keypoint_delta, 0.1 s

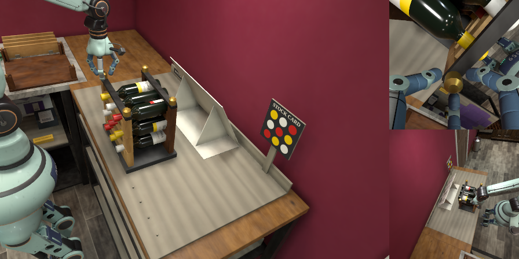R -290 569 950, 0 100 0, -78 0 -63, 39, tips 0 -28 146, 24 14 146, -24 14 146. Base. Camera 868, 7 65 76, 99 -11 0

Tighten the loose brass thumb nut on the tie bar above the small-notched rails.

R501499500493499494507499506t500505500i496497500m504497499 B500500500
